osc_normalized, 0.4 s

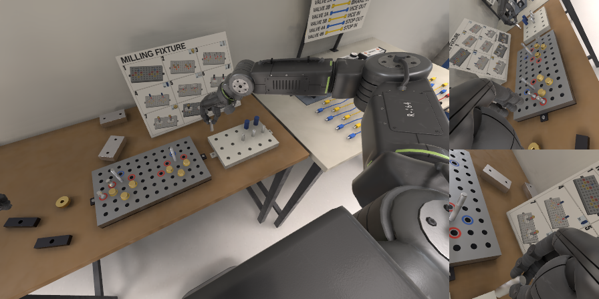R 559 -206 131, 0 0 -100, 77 63 1, 4, tips 12 31 104, 20 48 105, 6 48 105, -8 34 48, -18 34 44. L 429 337 210, 0 0 -100, -42 91 0, 81, tips 13 10 103, 18 -89 104, 3 -90 105, -11 -90 102, -24 -88 86. Base. Camera 120 -34 581, 55 -28 -79, -45 -89 0

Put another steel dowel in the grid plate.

[-0.057, 0.698, 0.111, 0.015, -0.020, -0.036, 1.00, 0.006, 0.006, -0.005, 0.000, 0.000, 0.000, 0.000, 0.000, 0.000, -0.006, 0.005, -0.006, -0.002, 0.006, -0.005, 0.001, 0.003, -0.001, 0.000, 0.000, 0.000, -1.00, 0.000, 0.000, 0.000, 0.000, 0.000, 0.000, 0.000, 0.000, 0.000, 0.000, 0.000, 0.000, 0.000, 0.000, 0.000, 0.000, 0.000, 0.000]
